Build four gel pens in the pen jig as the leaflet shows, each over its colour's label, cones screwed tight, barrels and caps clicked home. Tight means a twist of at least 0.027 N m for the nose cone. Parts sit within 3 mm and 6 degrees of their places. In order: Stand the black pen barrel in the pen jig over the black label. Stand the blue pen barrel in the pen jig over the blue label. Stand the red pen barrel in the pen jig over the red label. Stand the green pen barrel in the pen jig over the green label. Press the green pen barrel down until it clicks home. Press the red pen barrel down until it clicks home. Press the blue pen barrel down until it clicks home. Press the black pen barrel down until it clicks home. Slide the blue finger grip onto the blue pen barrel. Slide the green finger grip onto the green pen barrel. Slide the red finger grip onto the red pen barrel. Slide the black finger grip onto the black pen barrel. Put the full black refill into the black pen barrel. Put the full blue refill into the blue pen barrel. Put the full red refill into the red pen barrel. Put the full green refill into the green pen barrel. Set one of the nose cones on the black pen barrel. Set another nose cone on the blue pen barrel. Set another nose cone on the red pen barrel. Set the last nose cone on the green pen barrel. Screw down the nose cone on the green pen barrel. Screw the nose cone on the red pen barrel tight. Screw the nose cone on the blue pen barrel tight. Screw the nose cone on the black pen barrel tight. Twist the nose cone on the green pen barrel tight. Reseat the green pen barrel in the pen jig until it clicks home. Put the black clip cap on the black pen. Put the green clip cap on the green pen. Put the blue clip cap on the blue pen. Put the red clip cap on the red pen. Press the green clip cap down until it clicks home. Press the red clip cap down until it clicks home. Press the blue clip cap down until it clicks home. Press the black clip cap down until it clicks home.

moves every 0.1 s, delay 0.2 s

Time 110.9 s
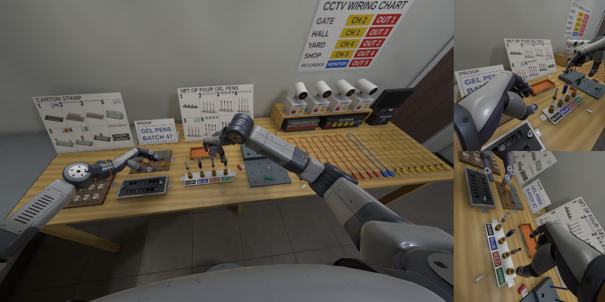C549 R487627351499600504421496561049t515503624i515591626m507543574r490540566l479539560e579606306 L426630342572568511486530406024t515473624i521434626m504434626r488433622l473431609e369599234 E493549

R520504505509483500500t500513500i500489500
R520504505509483499500t500510500i500489500
R520504505509484499500t500508500i500488500
R520504505510484499500t500498500i500498500
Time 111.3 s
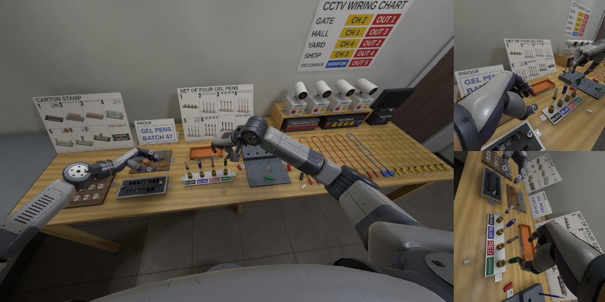C549 R496629354496598519408489538025t515520624i515576626m507543574r490540566l479539560e592604301 L426630342572568511486530406024t515473624i521434626m504434626r488433622l473431609e369599234 E493549

R520503505510484498500t500504499i500494499m500500498r500500498l500500498
R518503504510484497500t500503500i500496500m499500500r501500500l501500500
R515502503510484497500r500500501l501500500
R513502503510484497500t500499500i500499500l500500501
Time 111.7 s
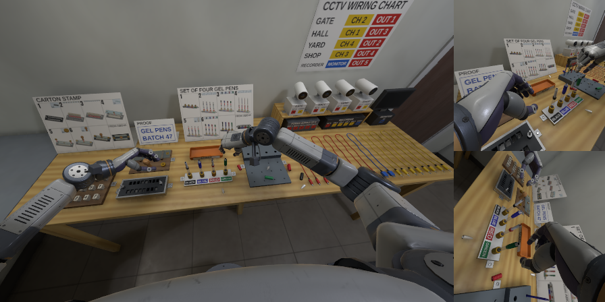C549 R503630356493595530402488517018t515523624i515569625m507543573r490540565l479539559e598602298 L426630342572568511486530406024t515473624i521434626m504434626r488433622l473431609e369599234 E493549

R512502503510485496500t500505499i500494499m500501499r500500499l500500499
R512501503510485495500t500502500i499500500m500501500r500501500l500499500
R512501502511485494500l501500500
R512501502511485494500i500502500m500500501r500500501l500500501
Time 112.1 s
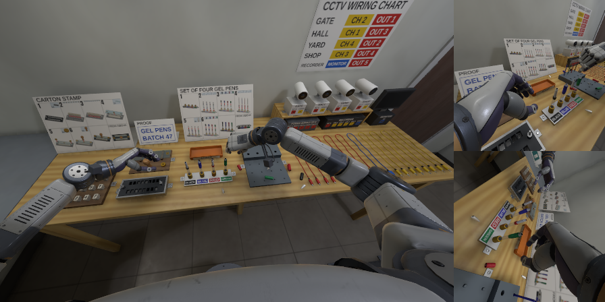C549 R509630357490590541400492494012t515527624i515564625m506544573r490540565l479539559e603599296 L426630342572568511486530406024t515473624i521434626m504434626r488433622l473431609e369599234 E493549

R511502502510486494500
R510504502510486494500
R509507502510487493500
R509518502508490495500
